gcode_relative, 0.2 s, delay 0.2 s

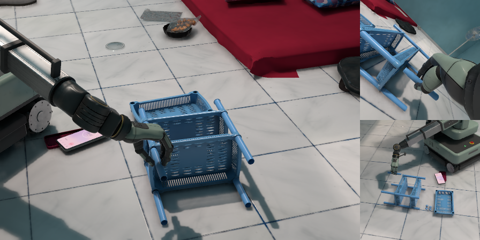R 54 -787 171, 13 -23 -96, 76 -60 25, 13, tips 15 31 124, 21 60 125, 3 58 125, -13 55 121. Camera -938 -1420 989, 75 42 -51, 49 -87 -1

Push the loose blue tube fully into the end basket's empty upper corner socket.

G91 G1 X0.4 Y-0.2 Z-0.2 A0.0 B0.0 C0.0 S0.0
